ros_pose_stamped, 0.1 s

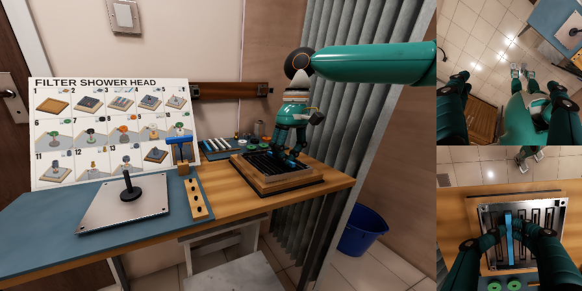R 256 -494 58, -6 9 -99, 55 83 4, 6, tips 0 -12 146, 12 11 147, -12 11 147. L 342 184 389, 0 0 -100, 0 -100 0, 126, tips 0 75 145, 12 -74 147, -12 -74 147. Base. Head -52 22. Camera 165 -73 252, 58 -73 -37, -78 -62 0
right_pose: {position: {x: 0.2563, y: -0.4943, z: 0.0577}, orientation: {x: -0.288, y: -0.956, z: -0.035, w: 0.040}}
right_gripper: {position: 0.0057}
right_thumb: {thumb_x: 0.0000, thumb_y: -0.0120, thumb_z: 0.1455}
right_index: {index_x: 0.0115, index_y: 0.0107, index_z: 0.1470}
right_middle: {middle_x: -0.0115, middle_y: 0.0108, middle_z: 0.1467}
left_pose: {position: {x: 0.3416, y: 0.1838, z: 0.3889}, orientation: {x: -1.000, y: 0.000, z: 0.001, w: 0.000}}
left_gripper: {position: 0.1261}
left_thumb: {thumb_x: 0.0000, thumb_y: 0.0751, thumb_z: 0.1454}
left_index: {index_x: 0.0115, index_y: -0.0740, index_z: 0.1466}
left_middle: {middle_x: -0.0115, middle_y: -0.0740, middle_z: 0.1466}
base: {forward: 0.0000, left: 0.0000, turn_left: 0.000}
head: {pan: -0.900, tilt: 0.383}

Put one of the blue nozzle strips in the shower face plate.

right_pose: {position: {x: 0.2549, y: -0.4941, z: 0.0657}, orientation: {x: -0.288, y: -0.956, z: -0.035, w: 0.040}}
right_gripper: {position: 0.0000}
right_thumb: {thumb_x: 0.0000, thumb_y: -0.0045, thumb_z: 0.1427}
right_index: {index_x: 0.0115, index_y: 0.0053, index_z: 0.1447}
right_middle: {middle_x: -0.0115, middle_y: 0.0055, middle_z: 0.1448}
left_pose: {position: {x: 0.3415, y: 0.1839, z: 0.3890}, orientation: {x: -1.000, y: 0.000, z: 0.001, w: 0.000}}
base: {forward: 0.0001, left: 0.0000, turn_left: 0.000}
